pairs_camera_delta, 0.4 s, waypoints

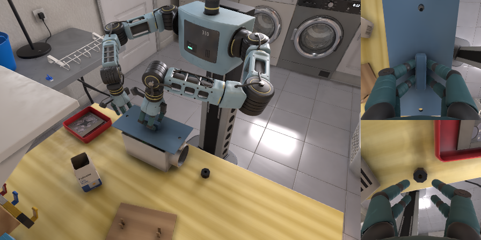R -258 -30 1041, 7 67 74, -72 -48 50, 42, tips 18 -29 131, 19 29 131, -19 29 132, -19 -29 131. L -106 10 832, -14 65 75, 50 -60 62, 14, tips 19 15 131, 19 -15 130, -19 -15 130, -19 15 130. Base. Camera 756, -1 -72 -69

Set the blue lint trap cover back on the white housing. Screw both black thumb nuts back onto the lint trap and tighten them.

R: position x=+0 y=+0 z=+1 rotation rx=-0.1 ry=-0.5 rz=+0.0 grip=-1 thumb thumb_x=+0 thumb_y=+0 thumb_z=+0 index index_x=+0 index_y=+0 index_z=+0 middle middle_x=+0 middle_y=+0 middle_z=+0 ring ring_x=+0 ring_y=+0 ring_z=+0 | L: position x=+0 y=+4 z=+5 rotation rx=+0.1 ry=+0.4 rz=+0.3 grip=-14 thumb thumb_x=+0 thumb_y=-17 thumb_z=-7 index index_x=+0 index_y=+31 index_z=-18 middle middle_x=+0 middle_y=+30 middle_z=-18 ring ring_x=+0 ring_y=-29 ring_z=-17 | base forward=+0 left=+0 turn_left=+0.0
